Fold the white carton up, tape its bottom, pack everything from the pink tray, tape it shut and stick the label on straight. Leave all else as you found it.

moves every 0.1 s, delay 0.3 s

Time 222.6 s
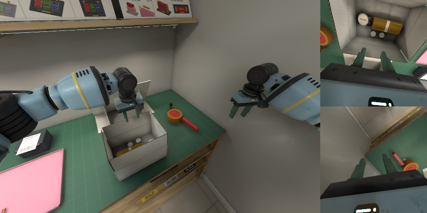C538 R595600354500600504401500488050e624564283 L466602351495599511409500458043e411549297

L456503468498516500497
L456504468499516501500e458500465
L456504468499515501500
L456504468498515501500
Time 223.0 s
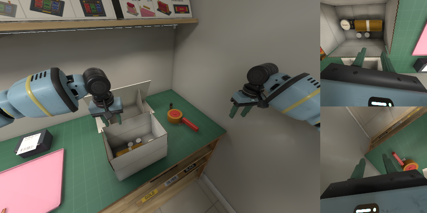C538 R595600354500600504401500488050e625564283 L448600338497599510402499479043e391548287

L456505469498515501500
L457508469498515501500
L457511469498515501500
L458514470498515501500
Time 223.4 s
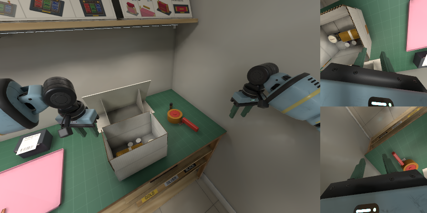C538 R595600354500600504401500488050e625564283 L428601323498600509400498502040e374549270

L458516470499514500500
L458518470499514500500
L459518470499514501500
L459518470499514501500
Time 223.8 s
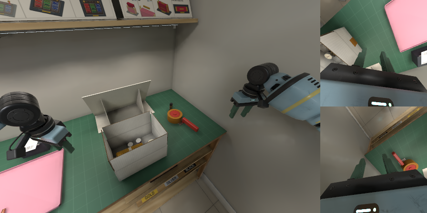C538 R595600354500600504401500488050e625564283 L412606311499600507403497523040e362551249

L459519471499515501500
L459519471499515501500
L459518470498514501500
L458518470498514501500
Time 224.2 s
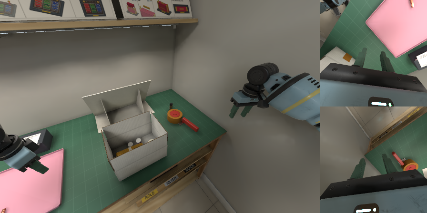C538 R595600354500600504401500488050e625564283 L394614298500600506410498543040e356552227

L458519471499514501500e503499465
L459519471499514501500
L459518471499515501500
L459519469499515501500
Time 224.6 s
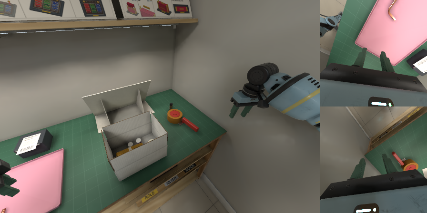C538 R595600354500600504401500488050e625564283 L373623283501600503423499564040e356550210

L459518470499514501500
L460518471499514501500
L463516474499513501500
L473512480499509501500
